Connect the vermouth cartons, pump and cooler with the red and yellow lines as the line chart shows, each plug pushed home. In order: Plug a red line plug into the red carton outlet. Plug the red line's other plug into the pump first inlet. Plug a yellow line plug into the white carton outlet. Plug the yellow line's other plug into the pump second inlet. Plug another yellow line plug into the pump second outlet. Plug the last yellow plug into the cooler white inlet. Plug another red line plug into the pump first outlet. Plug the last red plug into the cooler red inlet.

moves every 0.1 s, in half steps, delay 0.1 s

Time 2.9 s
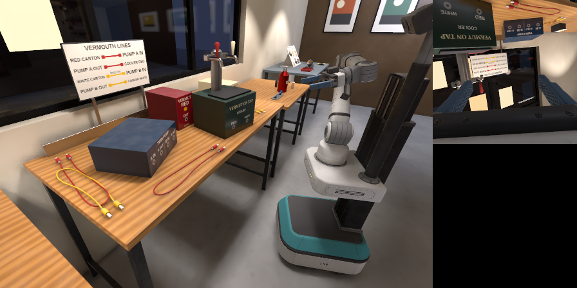C529 R594549471403522507492497400110e678542555

hold
B500500503
B501500510
B502500522
B503500537
B503500551
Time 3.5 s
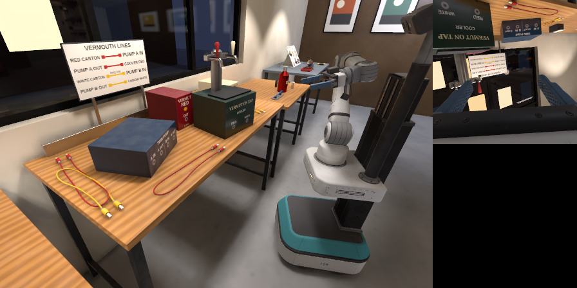C529 R594549468402522504495497400110e675542555

B504500564
R501500497 B505500576
R501500497 B506499589
B507499600
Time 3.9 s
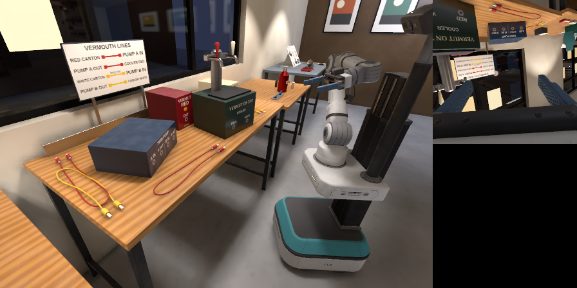C529 R596549455403522489511497401110e664542555

B507499610
R499500498500498500500 B508498616
B507497622
B508497626
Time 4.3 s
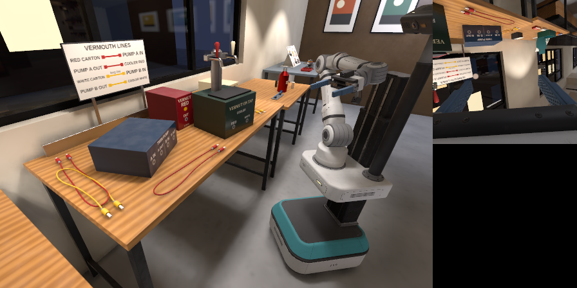C529 R602549442407521470530496405110e647542551

B507496626
R500500500 B506494623
B507496621
B507495615
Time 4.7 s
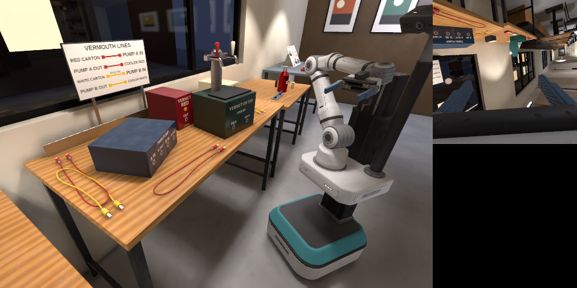C529 R612549425417522449552497414110e631542543

B507493605
B508495596
B506492584
R500498508 B504491568
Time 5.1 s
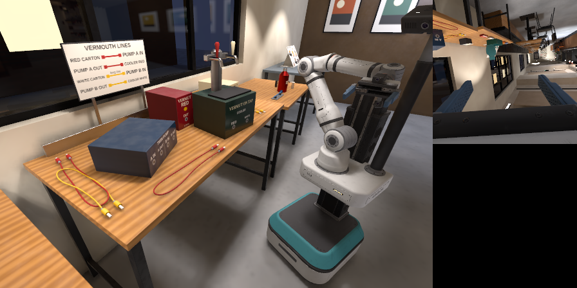C529 R625549415429521433568496427110e620542534

B505493550
R498502495 B505491535
R499498508500502500500 B506491522
R498500499 B512491516
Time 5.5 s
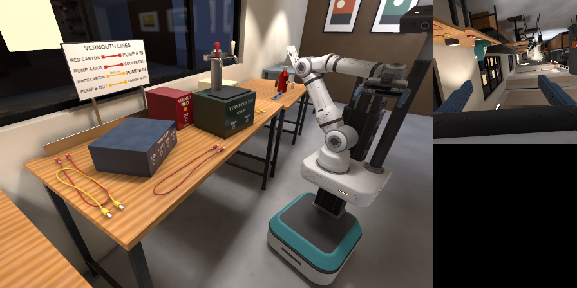C529 R629549412433522429572497431110e616542530

B521491512
B531491512
B540492514
B548493516
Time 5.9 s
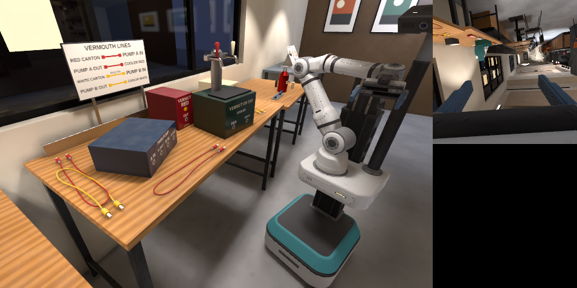C529 R618549404432522430571497430110e609542524

B555494518
B559495519
B561496519
B560497519
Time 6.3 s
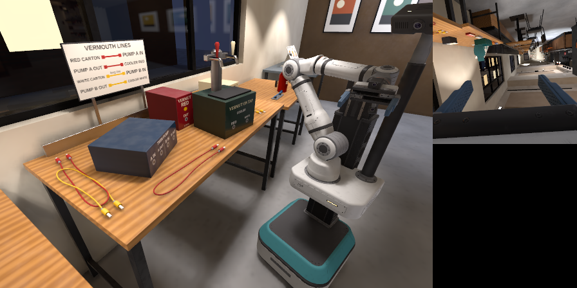C529 R600549390432522430571497430110e592542510

B558497519
B553498519
B546499519
B536499519
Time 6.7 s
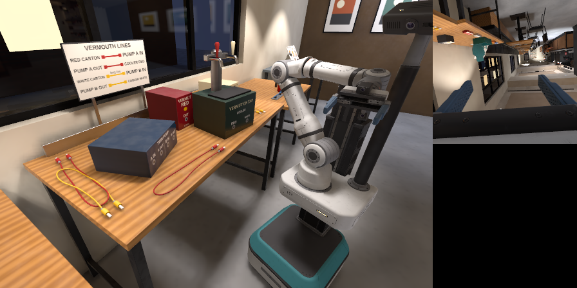C529 R586549378432522430571497430110e576542497

B526499518
B516499518
hold
hold
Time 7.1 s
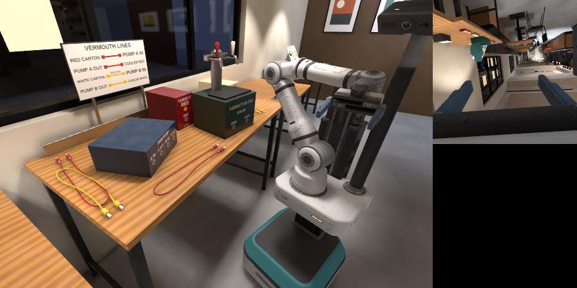C529 R581549373433522429572497431110e569542491

hold
hold
hold
hold
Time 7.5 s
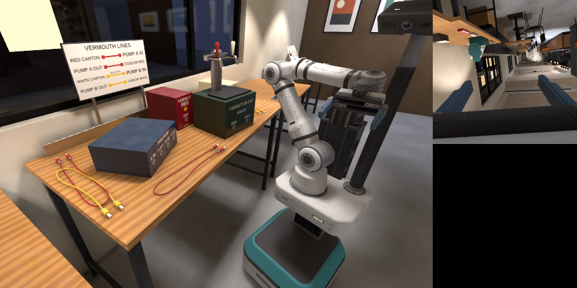C529 R582549373434522428573497432110e569542491

B500500500 E498500
E482501
E452503
E417505
E388506
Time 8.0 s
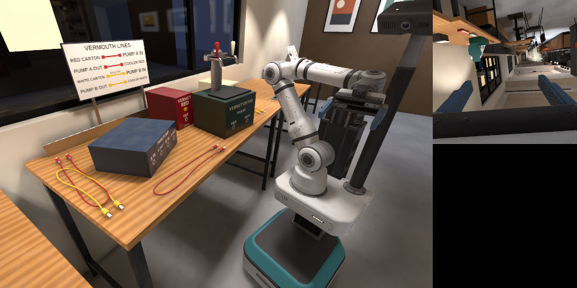C529 R582549373434522428573497432110e569542491

E374507
E380507
E404506
E440503
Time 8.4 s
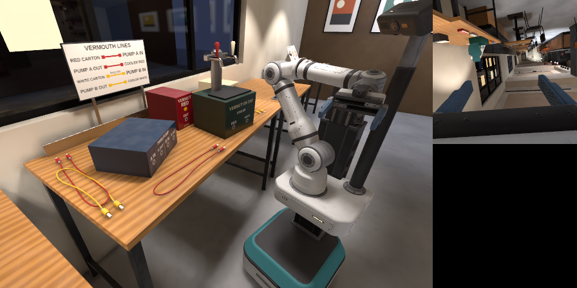C529 R582549373434522428573497432110e569542491

hold
hold
hold
hold
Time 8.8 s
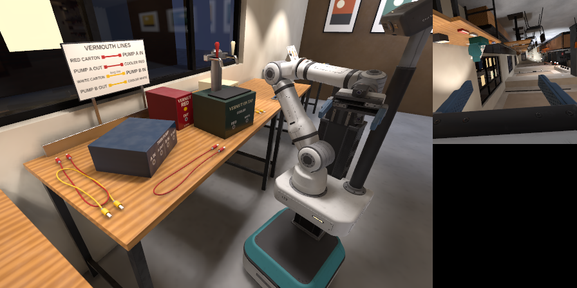C529 R582549373434522428573497432110e569542491

hold
hold
R495502498493510487460
R490506495487518475460
R484510491480526467460
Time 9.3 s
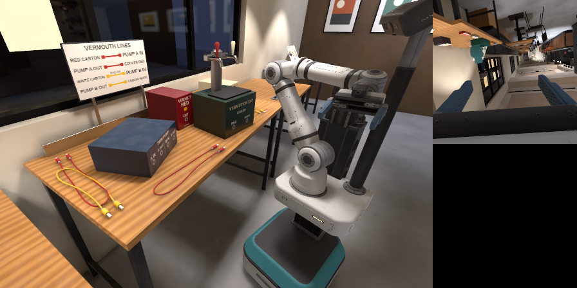C529 R581550372431525432566485427098e572540490

R480512492476532462460
R478512493473536461460
R478514493472536461460
R475514494470538464460
